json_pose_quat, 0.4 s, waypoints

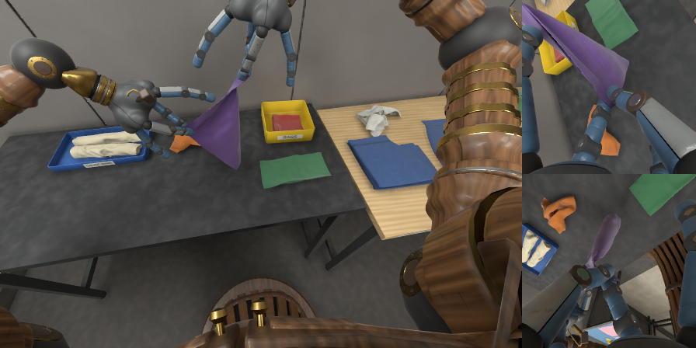R 601 -63 393, 2 26 -96, -100 6 0, 0, tips 0 -3 178, 115 0 177, -12 5 181, -115 0 177. L 580 123 257, 12 -66 -74, -98 -19 0, 0, tips 0 9 182, 116 0 177, -3 -8 183, -116 0 177. Base. Head -10 54. Camera 109 -12 648, 58 -10 -81, -17 -99 0
{"right": {"position": [0.601, -0.063, 0.393], "rotation": [0.097, -0.681, 0.720, 0.091], "gripper": 0.000, "thumb": [0.000, -0.003, 0.178], "index": [0.115, 0.000, 0.177], "middle": [-0.012, 0.005, 0.181], "ring": [-0.115, 0.000, 0.177]}, "left": {"position": [0.580, 0.123, 0.257], "rotation": [0.230, 0.720, -0.594, 0.276], "gripper": 0.000, "thumb": [0.000, 0.009, 0.182], "index": [0.116, 0.000, 0.177], "middle": [-0.003, -0.008, 0.183], "ring": [-0.116, 0.000, 0.177]}, "base": [0.000, 0.000, 0.000], "head": [-0.172, 0.942]}

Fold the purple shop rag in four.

{"right": {"position": [0.612, -0.055, 0.364], "rotation": [0.067, -0.753, 0.651, 0.073], "thumb": [0.000, 0.009, 0.171], "middle": [0.000, -0.019, 0.168], "ring": [-0.116, 0.000, 0.177]}, "left": {"position": [0.597, 0.163, 0.275], "rotation": [0.149, 0.756, -0.611, 0.183], "thumb": [0.000, -0.009, 0.172], "index": [0.116, 0.000, 0.176], "middle": [0.000, 0.017, 0.170]}}
